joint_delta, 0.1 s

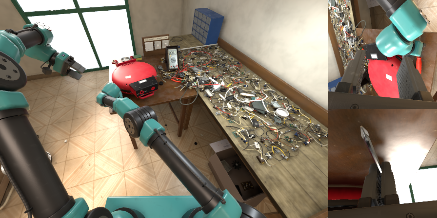R joints -40 93 34 -35 45 40, 759 335 30, 42 13 -90, -32 95 -1, 3. L joints 16 36 60 26 95 -21, 642 418 345, -5 -74 -67, 7 67 -74, 48. Camera 48 -1 739, 66 -1 -75, -1 -100 0

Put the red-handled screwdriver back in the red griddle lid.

R500501498500500499497
